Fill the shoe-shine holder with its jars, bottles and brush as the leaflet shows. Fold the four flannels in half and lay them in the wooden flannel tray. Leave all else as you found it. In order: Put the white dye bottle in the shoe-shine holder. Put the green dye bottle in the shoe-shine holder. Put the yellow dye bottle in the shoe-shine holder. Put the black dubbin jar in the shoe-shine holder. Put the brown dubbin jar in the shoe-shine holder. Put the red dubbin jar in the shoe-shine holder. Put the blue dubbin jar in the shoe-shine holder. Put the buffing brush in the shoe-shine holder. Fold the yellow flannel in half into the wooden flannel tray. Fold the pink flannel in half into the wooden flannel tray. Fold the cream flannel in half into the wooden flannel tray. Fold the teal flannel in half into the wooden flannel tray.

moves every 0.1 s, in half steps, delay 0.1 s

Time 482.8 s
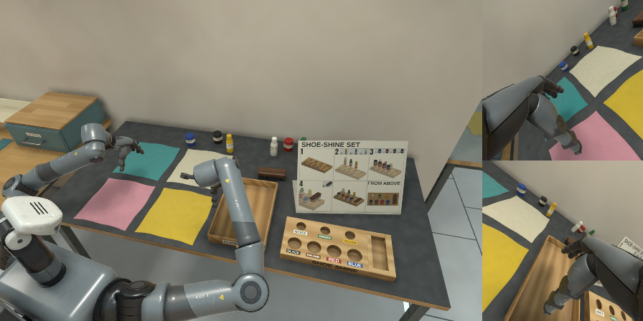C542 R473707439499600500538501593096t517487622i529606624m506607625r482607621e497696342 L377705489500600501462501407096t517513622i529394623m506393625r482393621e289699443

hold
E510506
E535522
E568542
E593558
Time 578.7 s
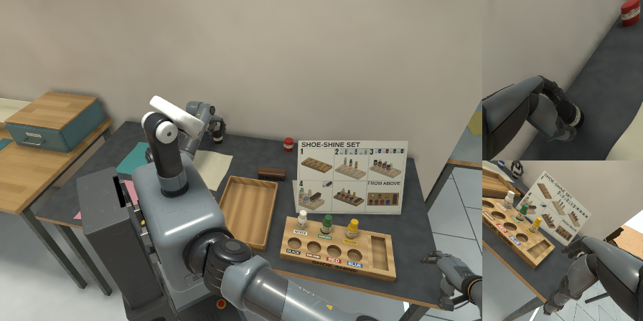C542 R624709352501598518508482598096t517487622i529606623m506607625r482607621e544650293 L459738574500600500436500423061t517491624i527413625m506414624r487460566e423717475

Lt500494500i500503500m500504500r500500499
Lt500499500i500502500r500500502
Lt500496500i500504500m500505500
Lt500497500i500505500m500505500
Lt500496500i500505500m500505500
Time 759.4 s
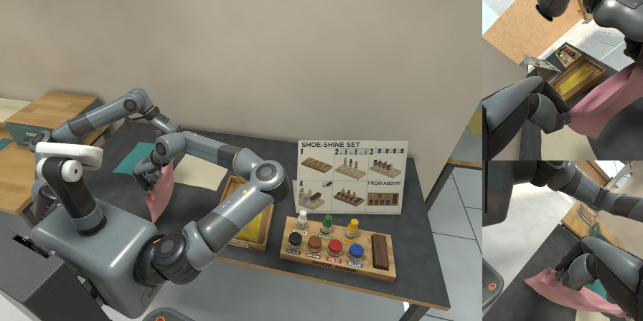C542 R412693435496600501404496526000t517538623i524554625m506552624r486543556e513643385 L425686484501600499404502527000t517467623i523453624m506456623r486457556e324665461

R569500487 L569500487
R569498487 L567498488
R567498489 L567498489
R567500491 L567500489
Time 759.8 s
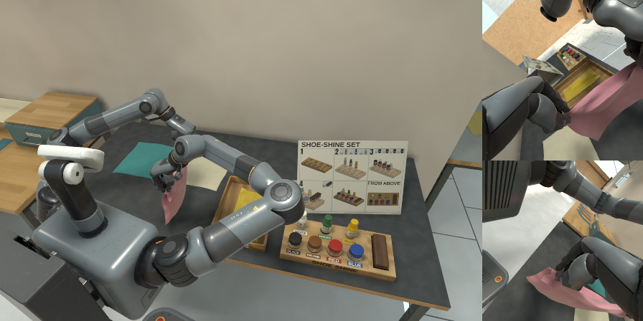C542 R427693433496600501404496526000t517538623i524554625m506552624r486543556e520648372 L441686481501600499404502527000t517467623i523453624m506456623r486457556e336665466

R567500491e518502447 L567502489
R569502489 L569500489
R567502489 L569500489
R567502489 L567502489
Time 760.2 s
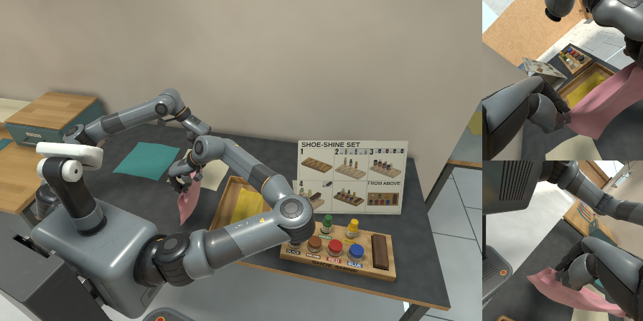C542 R442693431496600501404496526000t517538623i524554625m506552624r486543556e524649360 L455686479501600499404502527000t517467623i523453624m506456623r486457556e350664469

R569500491 L567500491
R569500489 L567500491
R567500489 L567500489
R567500489 L569500489
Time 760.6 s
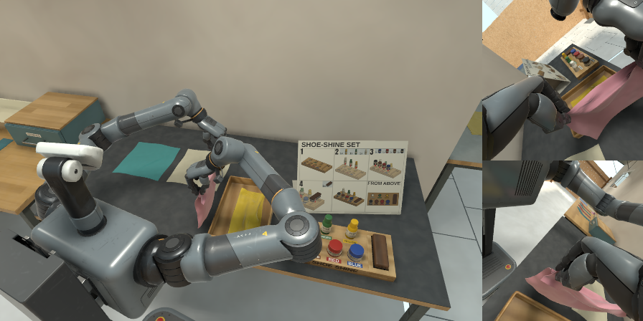C542 R457693428496600501404496526000t517538623i524554625m506552624r486543556e525650349 L470686477501600498404501527000t517467623i523453624m506456623r486457556e364664469

R567500489 L567502489
R569502491 L567502489
R569504489 L569502489
R569504489 L571504489
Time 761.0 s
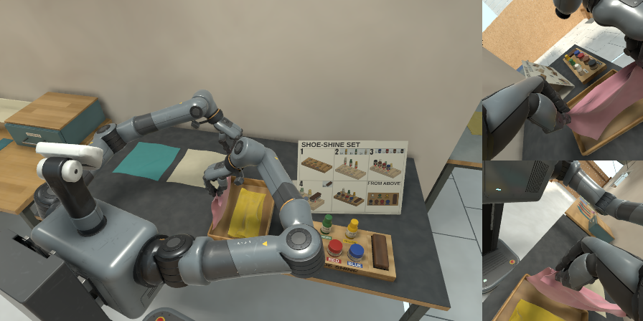C542 R472693426496600501404496526000t517538623i524554625m506552624r486543556e525650340 L485686475501600498404502527000t517467623i523453624m506456623r486457556e378663467

R571504489 L571504489
R571506489 L571506489
R567510489 L567508489
R561512488 L561512490
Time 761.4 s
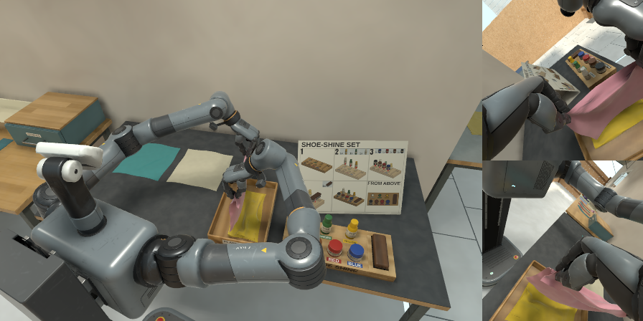C542 R487695424496600502404496526000t517538623i524554625m506552624r486543556e524650335 L501688473501600498404501527000t517467623i523453624m506456623r486457556e394661460

R551518490 L553518490
R541524492 L543524491
R529528493 L530526495
R520524497 L520524497
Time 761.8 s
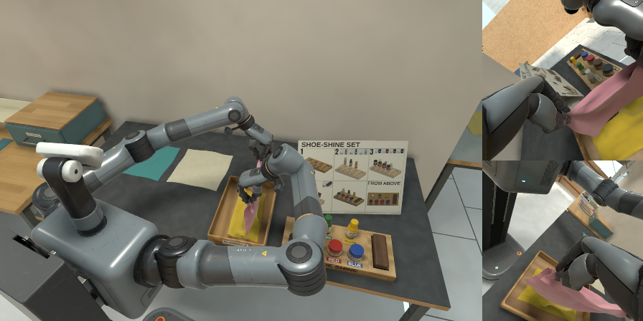C542 R499699422496600502404496526000t517538623i524554625m506552624r486543556e524650332 L512692470501600498404501527000t517467623i523453624m506456623r486457556e407660450

R508514499 L508514499
hold
L498498500502498498500
hold
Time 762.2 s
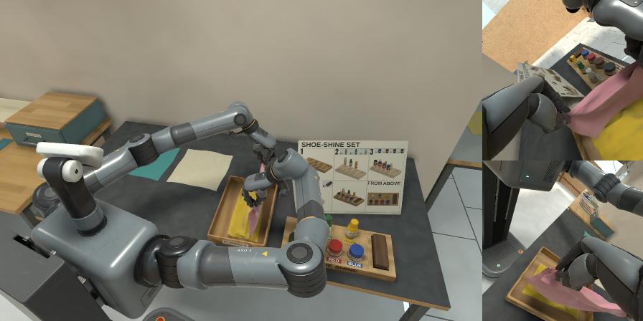C542 R502702421496600501404496526000t517538623i524554625m506552624r486543556e524651332 L515695470501600499404502527000t517467623i523453624m506456623r486457556e410661447

L500500500500500500500
hold
hold
hold
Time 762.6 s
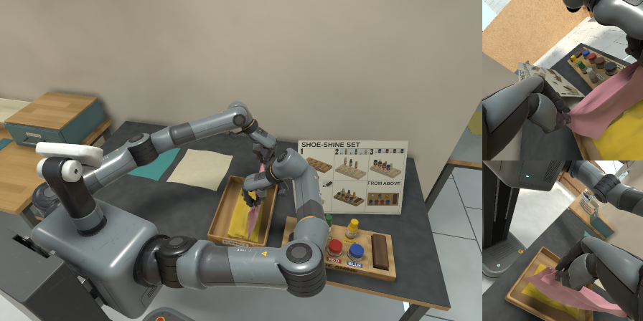C542 R502702421496600501404496526000t517538623i524554625m506552624r486543556e524651332 L515695470502600499404502526000t517467623i523453624m506456623r486457556e410661448

hold
hold
hold
hold
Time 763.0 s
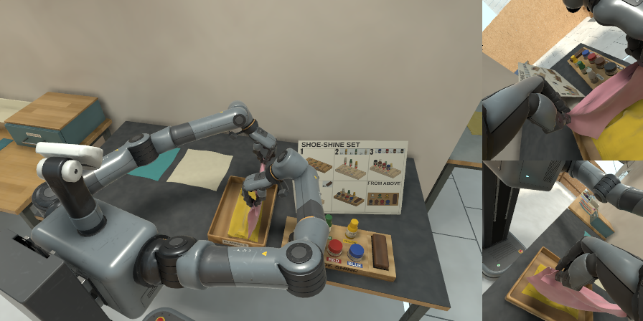C542 R501702421496600501404496526000t517538623i524554625m506552624r486543556e524651332 L515695470502600499404502526000t517467623i523453624m506456623r486457556e410661448

hold
hold
hold
hold
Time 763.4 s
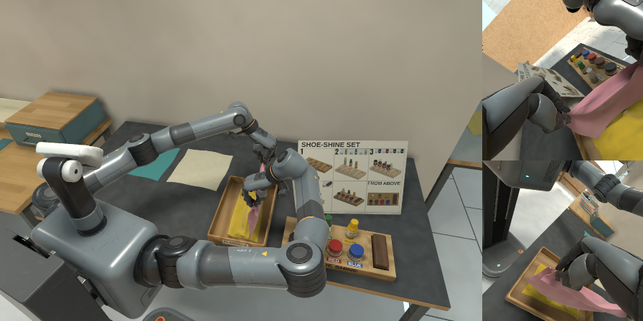C542 R501702421496600501404496526000t517538623i524554625m506552624r486543556e524651332 L515695470502600499404502526000t517467623i523453624m506456623r486457556e410661448

hold
hold
hold
hold
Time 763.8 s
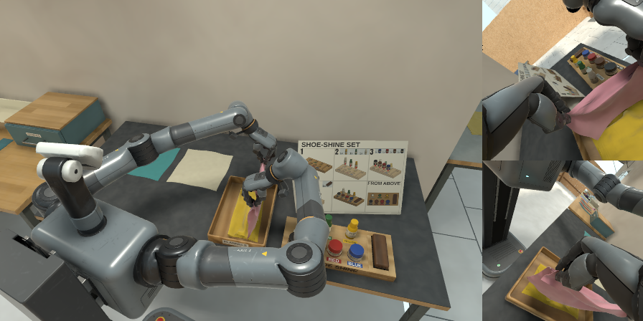C542 R502702421496600501404496526000t517538623i524554625m506552624r486543556e524651332 L515695470502600499404502526000t517467623i523453624m506456623r486457556e410661448

hold
R507500503 L504500501500494500500
R513504506 L511500504500484500500e502494498
R515508508e502498510 L515502504500476500500e496494503
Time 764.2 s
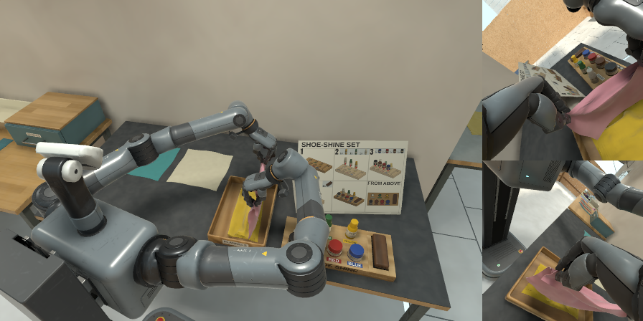C542 R502702421496600501404496526000t517538623i524554625m506552624r486543556e524651332 L515695470502600499403502525000t517467623i523453624m506456623r486457556e410661447

R515514506 L513506504500474500500
R507518505 L507512503502480500500
R498524502 L496518503502486500500
R488520504 L486518504
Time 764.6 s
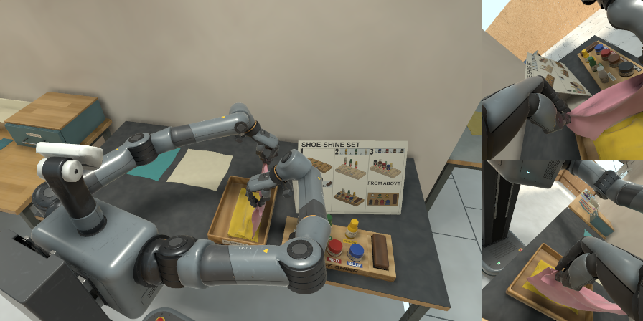C542 R505705423496600501404496526000t517538623i524554625m506552624r486543556e524651334 L518696471502600500400502508000t517467623i523453624m506456623r486457556e409661448

R479514505 L479516505
R471512507 L471512509500504500500
R469512509 L469512507
R471512509 L471512507498504500500
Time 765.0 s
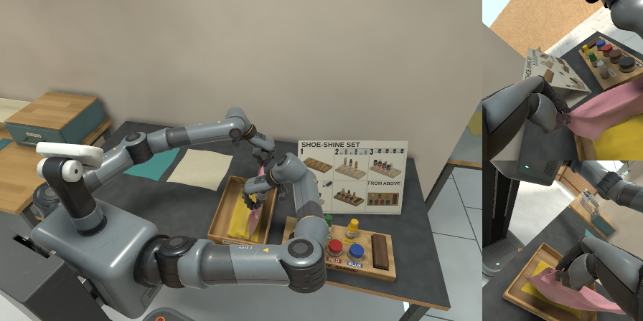C542 R501709424496600501404496526000t517538623i524554625m506552624r486543556e525652335 L514700472502600500400502506000t517467623i523453624m506456623r486457556e403664454

R473512508 L473514506498506500500
R473514506 L473514506500506500500
R475518506 L475516506500504500500
R477520506 L475518506500504500500
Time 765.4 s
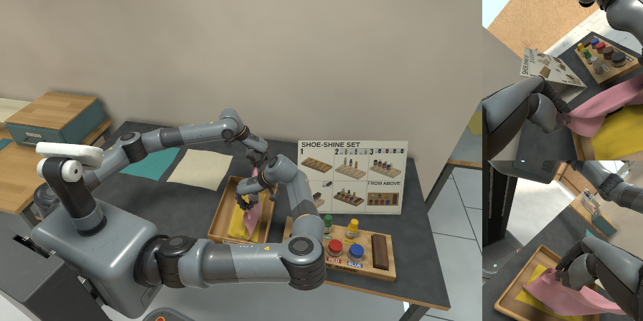C542 R495712426496600501404496526000t517538623i524554625m506552624r486543556e525653337 L508703474502600500401502510000t517467623i523453624m506456623r486457556e396667458

R477520506 L477520506500506500500e480506513
R479520505 L479522505498506500500
R479522505 L479522505498506500500
R479524505 L479522507500506500500
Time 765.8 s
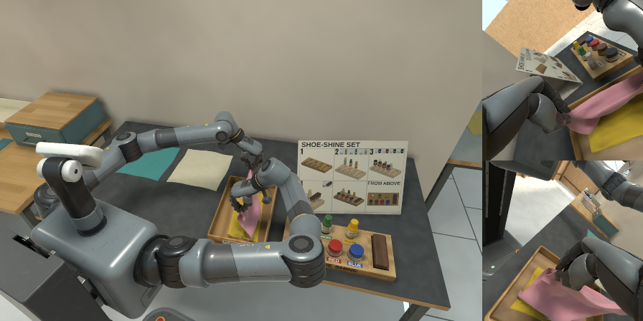C542 R490716427496600501404496526000t517538623i524554625m506552624r486543556e526655339 L503707475502600500401502514000t517467623i523453624m506456623r486457556e391669461

R479524505 L481522505500506500500
R480522503 L481522505500506500500
R481522505 L481524505500506500500
R481524505 L480524503500506500500
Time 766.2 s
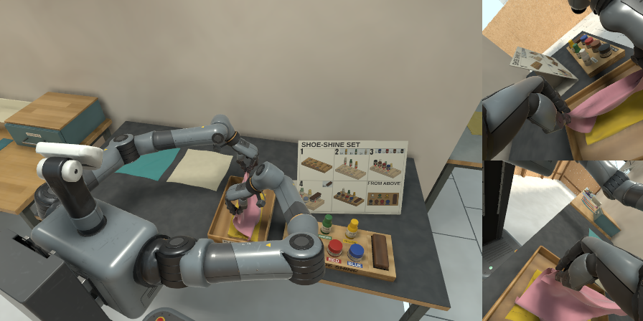C542 R485721428496600501404496526000t517538623i524554625m506552624r486543556e527657341 L498712476502600499402502518000t517467623i523453624m506456623r486457556e387672463

R481524505 L481524505500506500500
R481524505 L479524505
R481524505 L481524505500504500500
R482522503 L482522503500506502500
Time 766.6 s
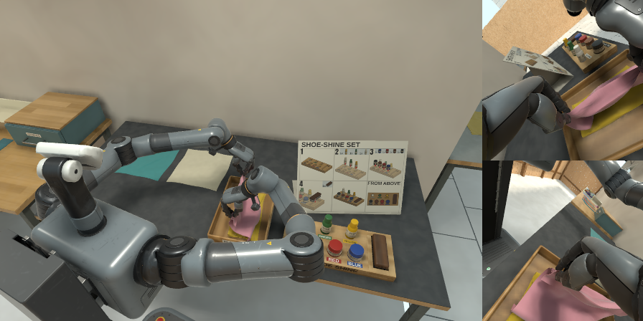C542 R481726429496600501404496526000t517538623i524554625m506552624r486543556e527659344 L494717477502600500402502522000t517467623i523453624m506456623r486457556e383675464

R485520504 L484518502
R488514502 L488516504500504500500
R492510501 L492512503
L496504501
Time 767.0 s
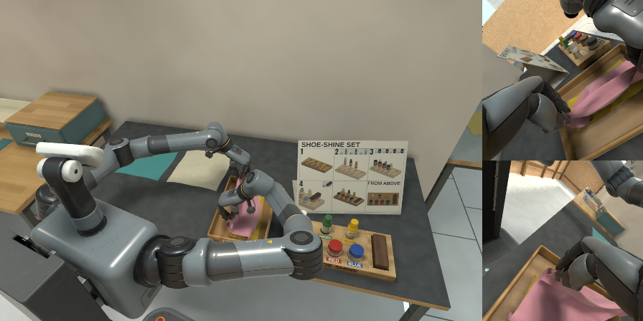C542 R478731430496600501404496526000t517538623i524554625m506552624r486543556e527661346 L491722478502600500403502525000t517467623i523453624m506456623r486457556e381678465

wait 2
R500500500
L500500500
hold
R500498500 L500498500
R504488497 L504488499
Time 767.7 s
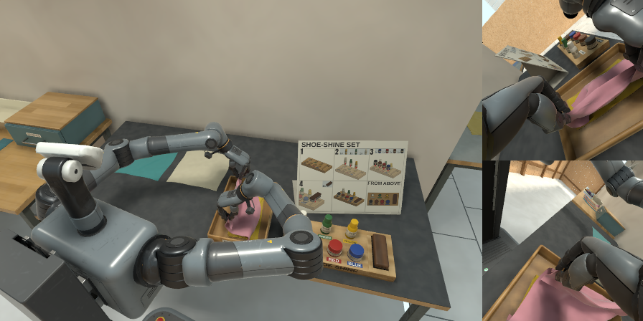C542 R477731430496600501404496526000t517538623i524554625m506552624r486543556e527662346 L490723478502600500403502526000t517467623i523453624m506456623r486457556e381678465

R510476496 L510478498500498498500
R515466496 L516466498499494496500
R519458493 L520460497499494496500
R521456493 L522458497499494496500e514476498
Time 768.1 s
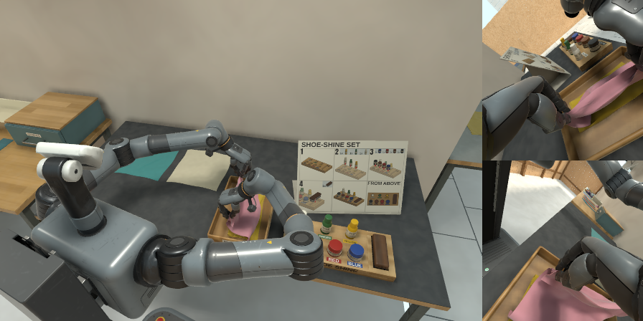C542 R479727430496600501404496526000t517538623i524554625m506552624r486543556e527660345 L492718478503600499403503524000t517467623i523453624m506456623r486457556e382677465

R525458492 L524458496499494496500
R525460492 L525458494499496496500
R527460494 L525458494499496496500
R527460494 L527462492499494496500
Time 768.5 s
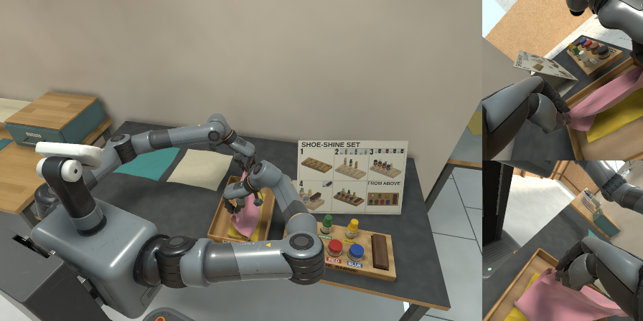C542 R485718428496600501404496526000t517538623i524554625m506552624r486543556e526656341 L498709477506600499402506520000t517467623i523453624m506456623r486457556e385672464

R529462491 L529462491499494494500
R531464491 L531464491499496494500
R533466491 L533466491499496494500
R537468490 L535468490499496494500
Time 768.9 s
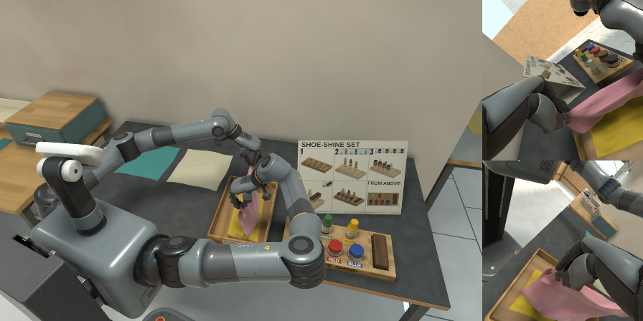C542 R491710426496600501404496526000t517538623i524554625m506552624r486543556e526653337 L504701475510600498402510516000t517467623i523453624m506456623r486457556e390669462

R541470490 L537470490499496492500
R541476490 L541476488498494490500
R541486488 L541484490500494490500
R539496488 L539494490501496492500
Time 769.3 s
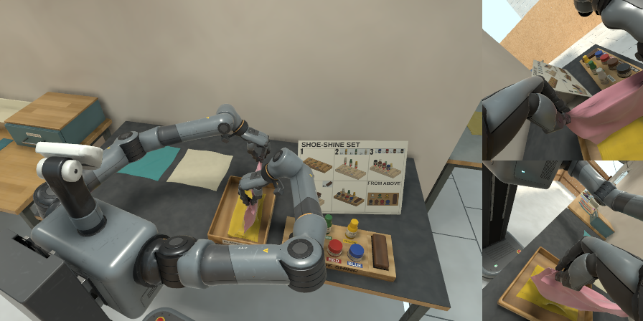C542 R499703424496600502404496526000t517538623i524554625m506552624r486543556e525652335 L513695473515599498402516512000t517467623i523453624m506456623r486457556e396666459

R537502490 L535504490499496492500
R529506493 L527508492499494492500
R519508495 L519508495e505500493
R510504496e498494500 L510504496499498496500
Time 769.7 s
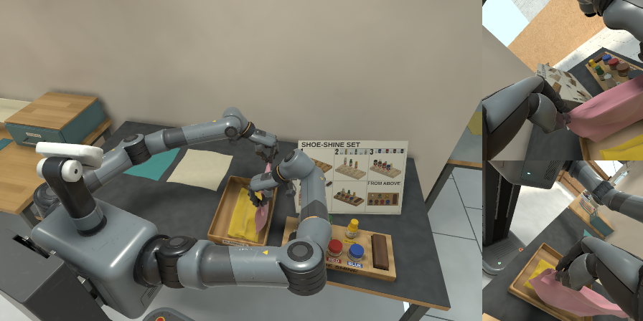C542 R507703422496600502404496526000t517538623i524554625m506552624r486543556e524652333 L520695471521598498403521509000t517467623i523453624m506456623r486457556e401667455

Re498492500
hold
hold
hold
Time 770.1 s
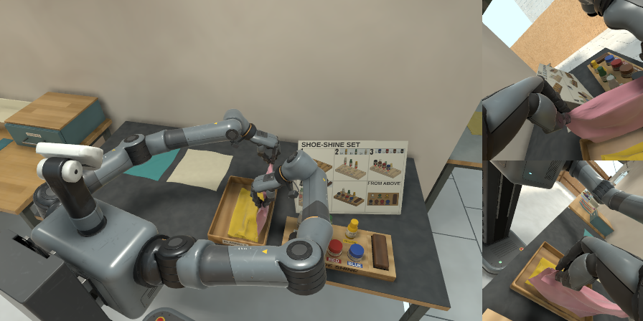C542 R509704422496600502404496526000t517538623i524554625m506552624r486543556e524651333 L522695471523597498403523508000t517467623i523453624m506456623r486457556e401667455

hold
hold
R498500500
hold
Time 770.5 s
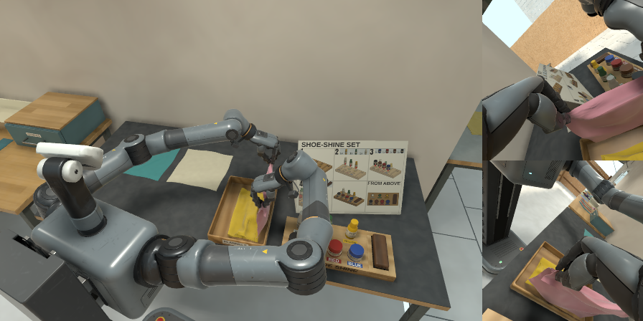C542 R509704422496600501404496526000t517538623i524554625m506552624r486543556e524651333 L522695471523597498403523508000t517467623i523453624m506456623r486457556e401667455

hold
hold
hold
hold
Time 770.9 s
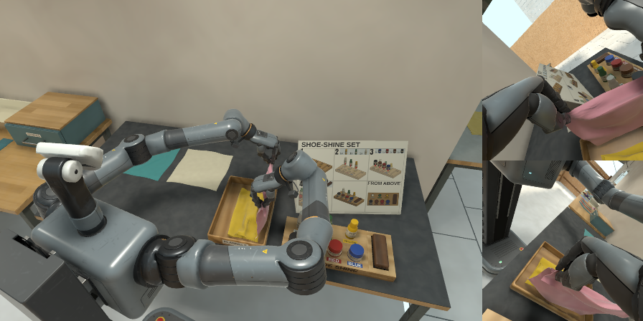C542 R509704422496600501404496526000t517538623i524554625m506552624r486543556e524651333 L522695471523597498403523508000t517467623i523453624m506456623r486457556e401667455

hold
R498508500 L498506500
R496516501 L496512501
R490522504 L490516504500502502500
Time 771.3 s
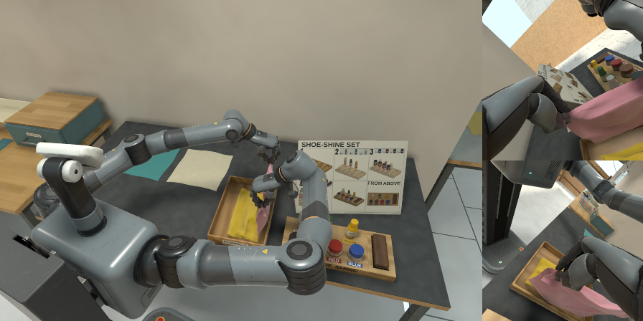C542 R508705422496600501404496526000t517538623i524554625m506552624r486543556e524651333 L521696471523597498403523508000t517467623i523453624m506456623r486457556e401667455

R485520504 L485516504
R477514506 L479514505501502504500
R471508509 L473508508501504504500
R469504507 L469504509501506506500
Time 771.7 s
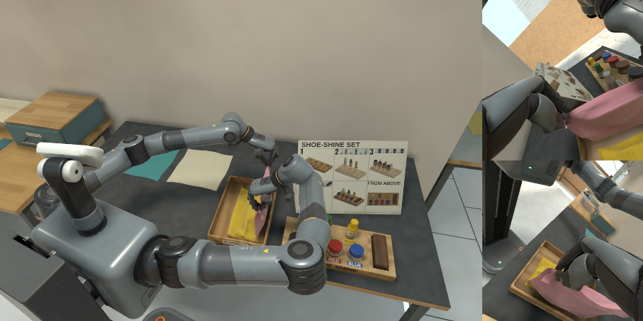C542 R505709423496600501404496526000t517538623i524554625m506552624r486543556e525652334 L519699472521598498403521509000t517467623i523453624m506456623r486457556e399669457

R471502507 L469502509501504506500
R471500509 L471500507501504506500
R469500509 L471500507501504506500
R469504509 L471504507499506506500
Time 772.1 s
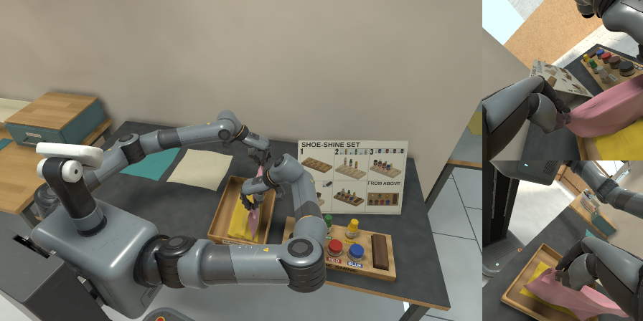C542 R499709424496600501404496526000t517538623i524554625m506552624r486543556e525652335 L512700474517599498402517513000t517467623i523453624m506456623r486457556e394669460

R469508507 L471506509499504506500
R471510507 L473510508501504506500
R475512506 L473512508501504504500
R477516506 L475516506501506504500
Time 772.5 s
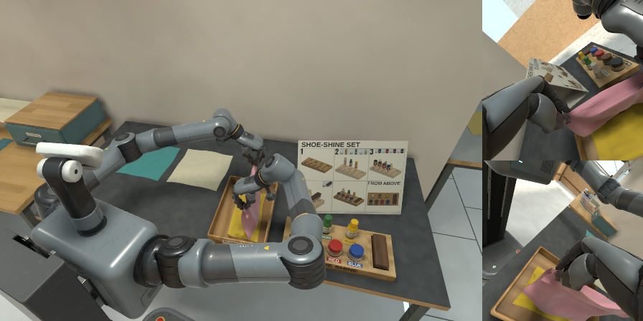C542 R492711426496600501404496526000t517538623i524554625m506552624r486543556e525653337 L506701475513599498402513516000t517467623i523453624m506456623r486457556e390670462

R477518506 L477518506501504504500
R477522506 L479522505501504504500
R479524505 L481524505501504504500e489502506
R481524505 L481524505501504504500
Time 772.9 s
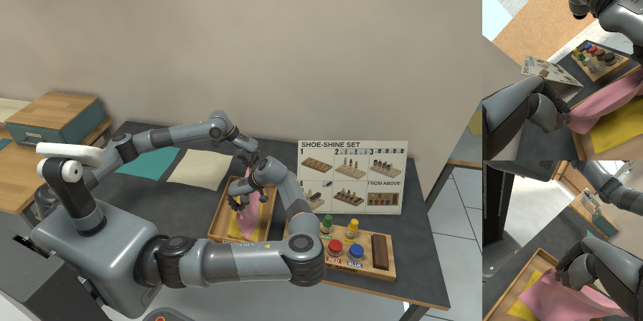C542 R487715427496600501404496526000t517538623i524554625m506552624r486543556e526655339 L500705476510599498402510519000t517467623i523453624m506456623r486457556e387672463

R483524505 L481522505501504504500
R483524505 L482524503501504504500
R483524505 L483526505501504504500
R483524505 L483526505501504504500
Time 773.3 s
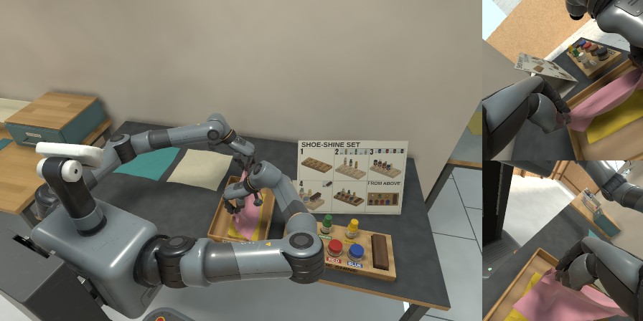C542 R483720428496600501404496526000t517538623i524554625m506552624r486543556e527657342 L496711477507600498403507522000t517467623i523453624m506456623r486457556e384673464

R482526503 L485526504501502504500
R482526503 L485526504501502504500
R485526504 L486526502501502504500
R488524504 L488522502
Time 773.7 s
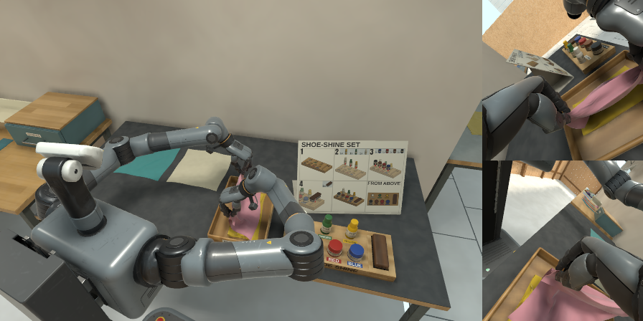C542 R479726429496600501404496526000t517538623i524554625m506552624r486543556e527659344 L493716479504600499403504524000t517467623i523453624m506456623r486457556e382676465

R488522502 L488520502500502502500
R490516502 L490516502
R494512501 L494512501500502502500
R496506501 L496506501
